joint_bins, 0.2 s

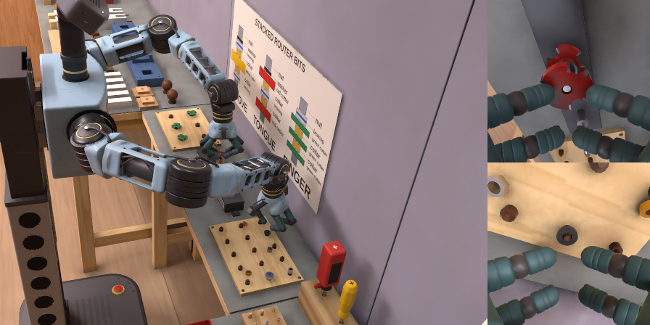R joints 103 56 -119 92 95 -62 -80, 540 -298 37, 16 7 -98, -41 91 0, 17, tips 19 -16 109, 19 17 110, -19 16 109, -19 -16 109. L joints 108 9 -110 87 -69 69 59, 458 -46 106, 1 -11 -99, 98 -21 4, 22, tips 19 20 109, 19 -18 110, -19 -11 105, -19 11 105. Torso joints 651. Base. Camera 6 -1347 1044, 31 76 -57, 94 -32 9

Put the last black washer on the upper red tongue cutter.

128 128 128 128 128 128 128 39 128 128 128 128 128 128 128 128 128 128 128 128 128 128 128 128 128 128 128 17 128 128 128 128 128 128 128 128 128 128 128 128 128 128 128 128
